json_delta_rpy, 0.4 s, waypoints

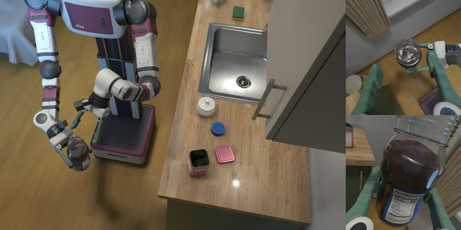R 609 77 1067, 52 84 -15, 85 -51 11, 75. L 567 113 1202, 60 -33 -73, -38 -92 10, 83. Camera 1024 475 2162, -52 -6 -85, -18 98 3

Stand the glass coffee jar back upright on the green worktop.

{"right": {"position": {"x": -0.4, "y": 0.1, "z": 1.0}, "grip": 0.65}, "left": {"position": {"x": 33.8, "y": -29.9, "z": -33.8}, "rotation": {"roll": -0.5, "pitch": -3.2, "yaw": -0.4}, "grip": 0.43}}
